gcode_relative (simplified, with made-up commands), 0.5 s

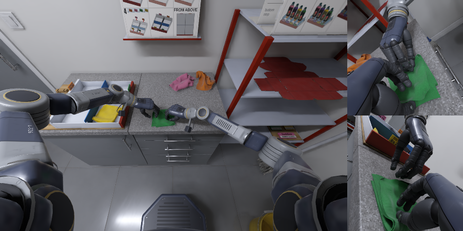R 562 25 21, 20 38 -90, 43 80 43, 5, tips 15 37 125, 24 57 126, 6 56 125, -10 40 66, -22 39 60. L 565 123 47, 3 -21 -98, -13 97 -21, 24, tips 15 -27 124, 23 -66 125, 6 -66 125, -10 -40 66, -22 -39 59. Base. Head 0 52. Camera 109 0 634, 61 0 -79, 0 -100 0

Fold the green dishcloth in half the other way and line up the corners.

T1 G91 G1 X0.1 Y-0.3 Z-0.1 A0.0 B0.0 C0.0 S11.6
T1 M100 (thumb) -0.9 0.1 -0.2
T2 G91 G1 X2.6 Y-0.6 Z0.2 A1.0 B0.1 C-0.1 S24.7
